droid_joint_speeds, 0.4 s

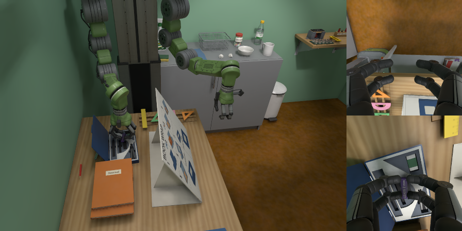R joints -12 -1 37 73 124 142 58, 497 -111 897, -1 0 -100, 20 98 -1, 9, tips 18 -13 130, 18 12 130, -18 12 130, -18 -12 131. L joints 27 -14 68 56 127 140 -81, 451 388 942, 0 -1 -100, 100 0 0, 42, tips 18 29 131, 18 -29 131, -18 -29 131, -18 29 130. Torso joints 778. Base. Camera 1358 -29 1703, -77 14 -63, 16 99 2

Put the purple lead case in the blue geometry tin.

[0.02, 0.31, -0.18, -0.27, 0.19, -0.27, -0.30, 1.00, 0.000, 0.000, 0.000, 0.000, 0.000, 0.000, 0.000, 0.000, 0.000, 0.000, 0.000, 0.000, 0.00, -0.01, 0.00, 0.00, 0.00, 0.00, 0.00, 0.66, 0.000, 0.000, 0.000, 0.000, 0.000, 0.000, 0.000, 0.000, 0.000, 0.000, 0.000, 0.000, 0.000, 0.000, 0.000, 0.000]
